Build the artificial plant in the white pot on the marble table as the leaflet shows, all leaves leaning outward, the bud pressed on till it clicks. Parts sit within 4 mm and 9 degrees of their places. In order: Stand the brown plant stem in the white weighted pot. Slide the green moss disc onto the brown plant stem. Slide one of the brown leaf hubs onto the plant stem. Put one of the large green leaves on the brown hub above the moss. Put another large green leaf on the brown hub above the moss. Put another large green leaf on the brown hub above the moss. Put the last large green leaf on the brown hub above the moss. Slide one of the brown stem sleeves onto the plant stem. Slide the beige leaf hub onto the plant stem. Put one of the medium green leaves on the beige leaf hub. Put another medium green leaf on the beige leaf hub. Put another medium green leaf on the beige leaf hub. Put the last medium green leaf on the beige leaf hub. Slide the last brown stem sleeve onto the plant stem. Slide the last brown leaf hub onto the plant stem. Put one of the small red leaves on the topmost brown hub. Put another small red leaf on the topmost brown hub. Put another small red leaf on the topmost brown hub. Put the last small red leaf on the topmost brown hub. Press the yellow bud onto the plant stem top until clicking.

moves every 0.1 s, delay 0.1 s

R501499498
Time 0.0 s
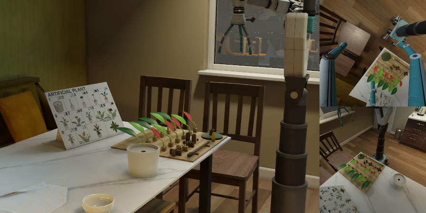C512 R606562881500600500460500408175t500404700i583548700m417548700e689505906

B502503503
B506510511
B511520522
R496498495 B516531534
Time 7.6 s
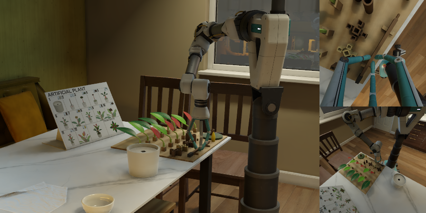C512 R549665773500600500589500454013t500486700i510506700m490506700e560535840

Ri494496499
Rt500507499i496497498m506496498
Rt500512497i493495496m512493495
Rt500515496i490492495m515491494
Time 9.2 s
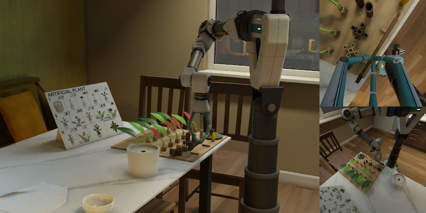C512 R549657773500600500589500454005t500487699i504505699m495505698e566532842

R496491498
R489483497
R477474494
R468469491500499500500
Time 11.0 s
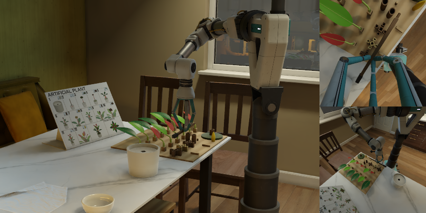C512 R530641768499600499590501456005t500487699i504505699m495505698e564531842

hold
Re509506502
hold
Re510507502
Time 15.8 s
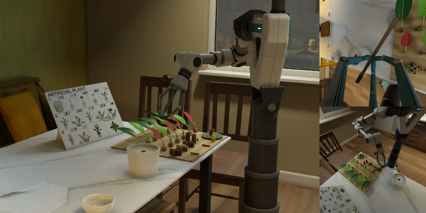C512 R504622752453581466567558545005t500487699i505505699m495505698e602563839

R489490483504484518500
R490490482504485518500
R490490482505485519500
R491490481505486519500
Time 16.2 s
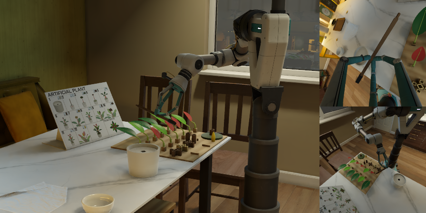C512 R499618747444572459544568559005t500487699i505505699m495505698e602562839

R491491481506486519500
R492492480506487519500
R492492480506487519500e501506498
R492492479506488520500e502509496
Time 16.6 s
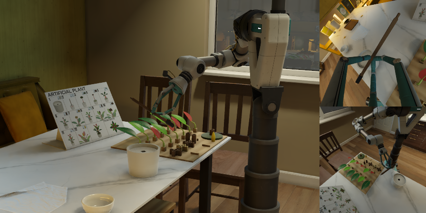C512 R495615740436562454518570569005t500487699i505505699m495505698e602563839

R493493479507489520500
R494493479507489521500
R494494479507490521500e503512492
R495495479508490521500e508519487
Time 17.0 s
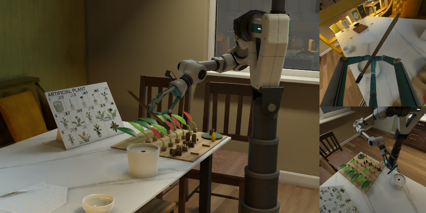C512 R492611732429548448489565575005t500487699i504505699m495505698e602569836

R495495478508491521500e513527482
R495495478509492521500e513528480
R495496478509493521500e512527479
R496498478509494521500e511524480
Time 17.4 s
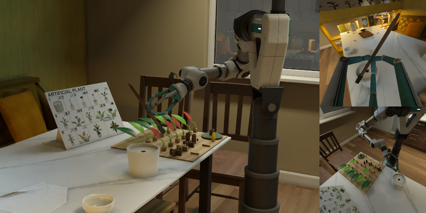C512 R490609726425536445468554578005t500487699i504505699m495505698e606577830

R497499478509494521500e509522480
R497500479509495522500e506519482
R497501479509495522500e504517483
R497503480509496522500
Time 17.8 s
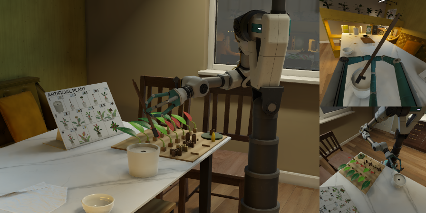C512 R488608719422523442452535580005t500487699i504505699m495505698e609586822

R497505480509497521500
R497509482509498520500
R498514483509498518500
R499518486507499514500e490508493
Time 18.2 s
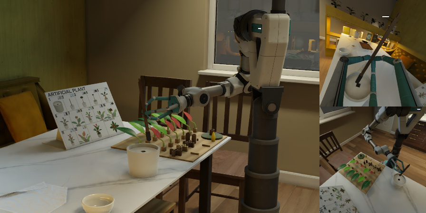C512 R486609712420509441442513581005t500487699i504505699m495505698e609592816

R500522491504499509500
R500521496502500504500
R500515499
R501508499
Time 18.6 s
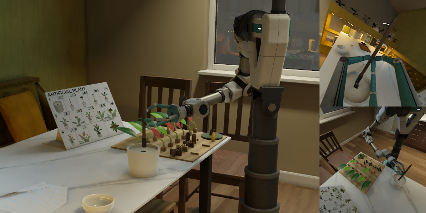C512 R486617709420502441441500581005t500487699i504505699m495505698e606595813

hold
hold
hold
hold
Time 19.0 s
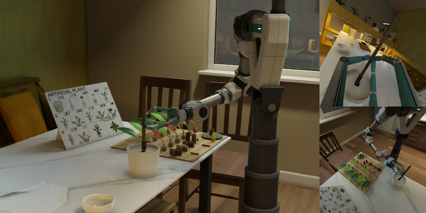C512 R486618709420502441441500581005t500487699i504505699m495505698e606595813

R500500500
R499502502e494495506
R499504503e493495507
R500505502501500501500
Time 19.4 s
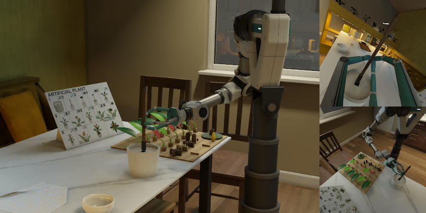C512 R485619710420502441441500580005t500487699i504505699m495505698e604594814

R501506500
R501506499
R501506499500500500500e494498503
R500506499e493497504
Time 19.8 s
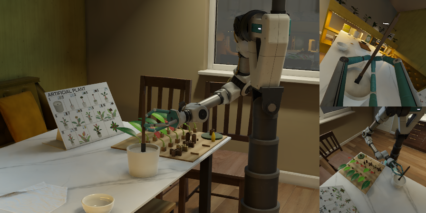C512 R485621710420502441441499580005t500487699i504505699m495505698e604594814

R501505499e493497504
hold
R501501499
hold
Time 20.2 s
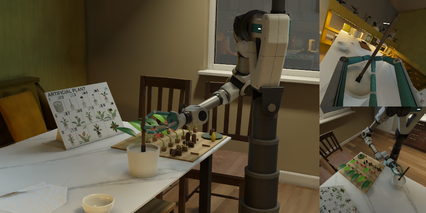C512 R485623710420502441441500580005t500487699i504505699m495505698e602594815

hold
R501502499
R501506499
R501510499
R501512499
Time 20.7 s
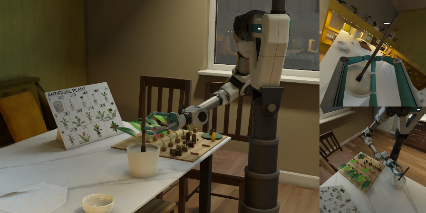C512 R485624710420502441441500580005t500487699i504505699m495505698e602594815

R501513499
R501511499
R500508499
R501506499
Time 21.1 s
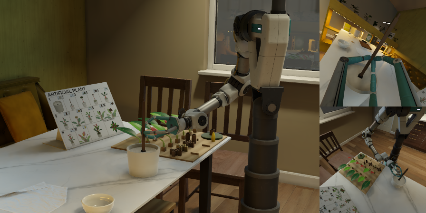C512 R485629710420502441441500580005t500487699i504505699m495505698e601595814

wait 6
R501500499
hold
hold
Rt500510497i491493496m508493496
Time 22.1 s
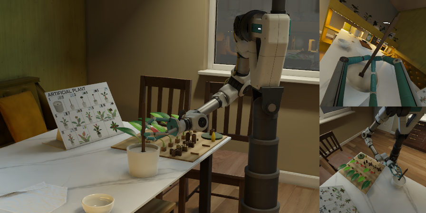C512 R485630710420502441441500580005t500487699i505505699m496505698e600595814

Rt500503498i500498498m499498498
Rt500495500i510504501m490504501
Rt500492500i513505501m486505501
Rt500492501i514506502m486506502
Rt500496501i507503501m493503501
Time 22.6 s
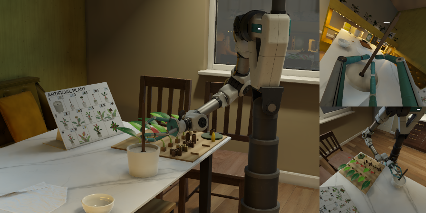C512 R485630710420502441441500580027t500479699i517510700m483510699e600595814

Rt500499500i502501500m498501500
Rt500501500m501500500
R503499501
R508499505
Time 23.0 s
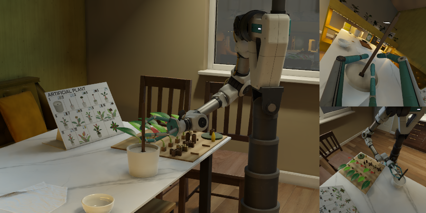C512 R486630710420502441441500580030t500479700i519511700m481511699e600595814

R514499509
R519498512
R520498513
R518498511
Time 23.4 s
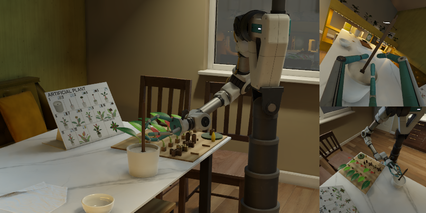C512 R491630714420502441441500580030t500479700i519511700m482511699e604592817

R513499508
R507498504
hold
hold
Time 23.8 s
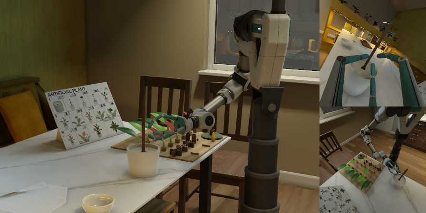C512 R494630716420502441441500580030t500479700i519511700m482511699e606590819

hold
hold
hold
hold
hold
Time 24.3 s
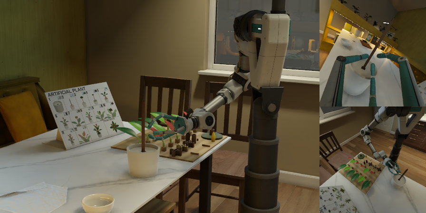C512 R494630716420502441441500580030t500479700i519511700m482511699e606590819

hold
hold
R501499499497501497500
R501498499493501495500
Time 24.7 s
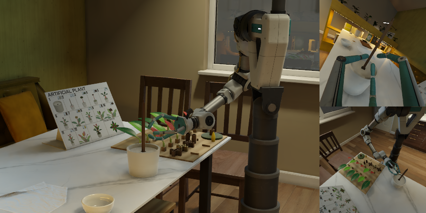C512 R494630716419502441441501581030t500479700i519511700m482511699e606590819

R501497499489502492500
R501497499487503490500
R501497499485503489500
R501497498485503488500
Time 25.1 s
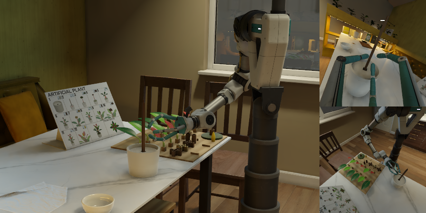C512 R494629716418503443444519581030t500479700i519511700m482511699e607590819

R501496498485503488500
R501496498485504488500
R501496499485504488500
R501496499485504488500
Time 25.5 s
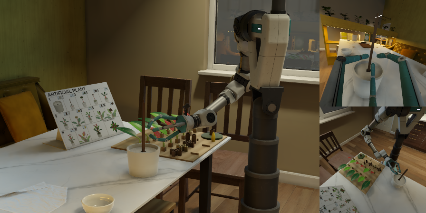C512 R494629716417505445451538578030t500479700i519511700m482511699e608590818

R501496499485504488500
R501497498486505488500
R501497498486505488500
R501497498486505488500
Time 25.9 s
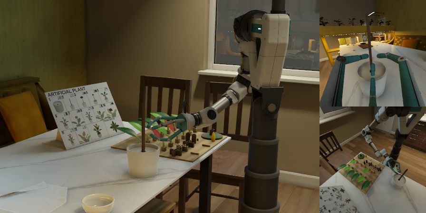C512 R494628716415508449463560571030t500479700i519511700m482511699e612592815

R501496499486504488500
R501496499486504487500
R501496499486504487500
R501496498486505487500
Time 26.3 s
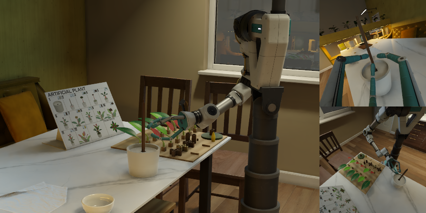C512 R494627716414513451477575561030t500479700i519511700m482511699e617594812

R500495498486505487500
R500496498487505487500
R500495498487505487500
R500495497488504487500e553522421
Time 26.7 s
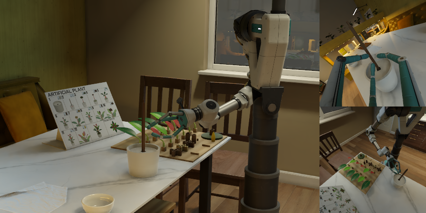C512 R494627716414519453492587549030t500479700i519511700m482511699e627598802

R501494498488504486500e553521402
R501494499488505486500e539516405
R500497500489505485500
R500498500489505484500
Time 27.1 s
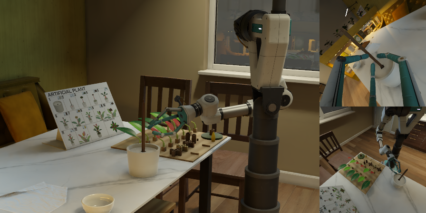C512 R494625716415526455509593536030t500479700i519511700m482511699e642604770

R499497500489505484500
R500497500489505484500
R499497500490505484500
R499496500490505484500e488506472
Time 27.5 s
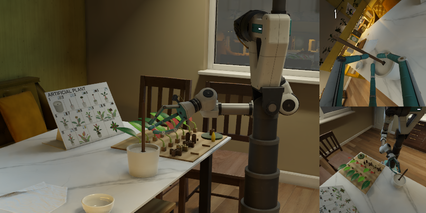C512 R494625716418535455526593524030t500479700i519511700m482511699e643606757

R499495499491505483500e484507477
R499496499492505483500e482507478
R499495499492505483500e478508478
R499496499493505482500e476510487
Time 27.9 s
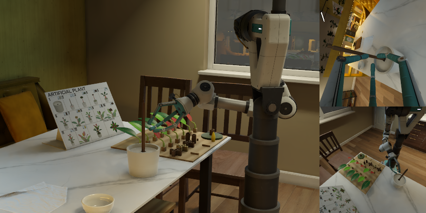C512 R494625716423546456545588513030t500479700i519511700m482511699e639608747

R499495499493505482500e473511498
R498495499494506482500e470512501
R498495500495506482500e467512505
R499496499495506482500e464512509
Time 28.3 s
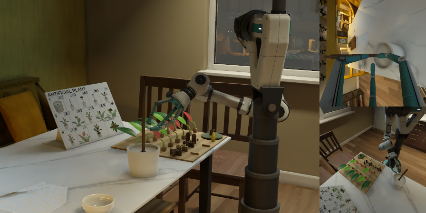C512 R494624716432559456565576501030t500479700i519511700m482511699e628612744

R499495499496506481500e461512507
R498496499497506481500e458510501
R498495498498506481500e455509503
R498495498499506481500e453508511
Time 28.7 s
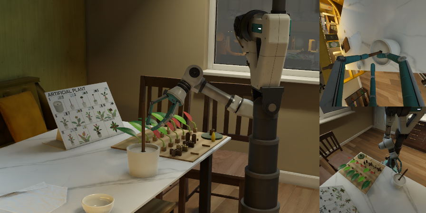C512 R494624716443571458580560493030t500479700i519511700m482511699e615616745

R498495498500506481500e450508518
R498496499502506481500e449505513
R498496499503506482500e449503504
R498496498504506482500
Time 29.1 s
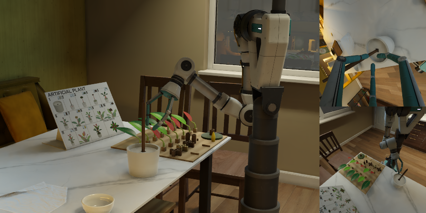C512 R494624716457582463590541487030t500479700i519511700m482511699e598618748

R498496498505506484500
R497495496505504486500e455496515
R499496497505503488500e453492553
R500497499504502492500e463491560
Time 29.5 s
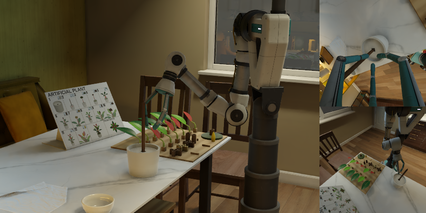C512 R494623716468590469595528484030t500479700i519511700m482511699e586617748

R502500502502502495500
hold
hold
hold
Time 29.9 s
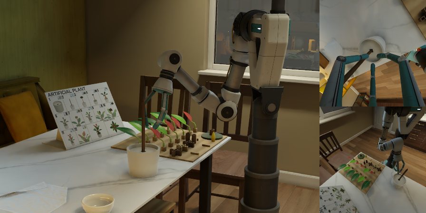C512 R494623717473592472596522482030t500479700i519511700m482511699e577615763

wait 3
R501498499
hold
hold
R500497497503501495500e471487537
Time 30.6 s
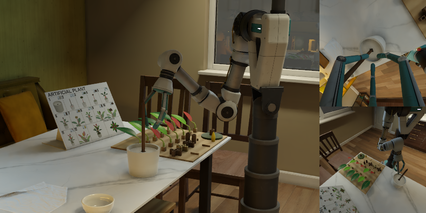C512 R494623716473592472596522482030t500479700i519511700m482511699e577615763

R499497495507502490500e443470564
R497497497511504486500e424454575
R498499499512505485500e424446561
R499499499513506485500e430444544
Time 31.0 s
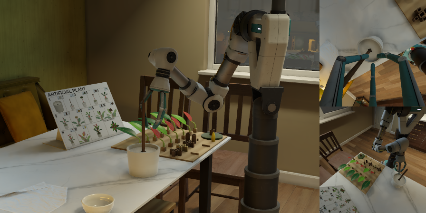C512 R494623716484597482597512481030t500479700i519511700m482511699e555603783

R500499499513505487500e439447528
R500499498512505489500e450454516
R500499499509504491500e463463509
R500498499506503494500
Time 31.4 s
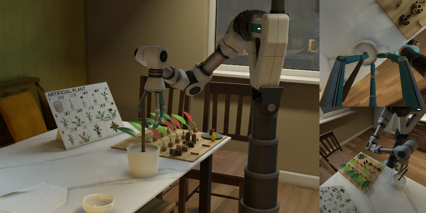C512 R494623716496600496597503477030t500479700i519511700m482511699e540590789

hold
hold
R502499499
hold
hold
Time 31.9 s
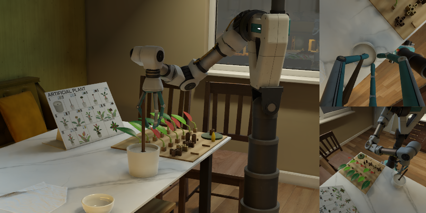C512 R494623717500600500597500475030t500479700i519511700m482511699e534584789

R506501507500499501500t500496500i503502500m497501500e503493517
R512503516500498500500e505485530
R520505529501496500500e508473547
R526507539502493499500e511463557
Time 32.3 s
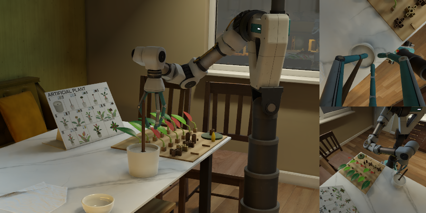C512 R497624721500600500597500477037t500475700i522512700m479512699e535580797

R531509547503489498500e515455562
R535510552504485497500e523459559
R537510554504482496500e531466553
R538510554504481495500e537471548
